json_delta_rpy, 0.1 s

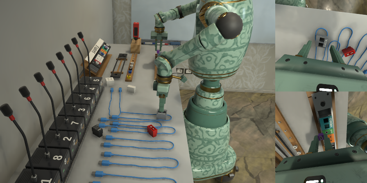R 367 -185 905, 1 1 -100, -99 -15 -1, 19. L 239 497 870, 0 0 -100, -2 100 0, 63. Base. Camera 130 1512 1474, 19 -86 -47, -97 -22 1

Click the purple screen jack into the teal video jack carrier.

{"right": {"position": {"x": -5.1, "y": -11.6, "z": -2.0}, "grip": 0.00}}
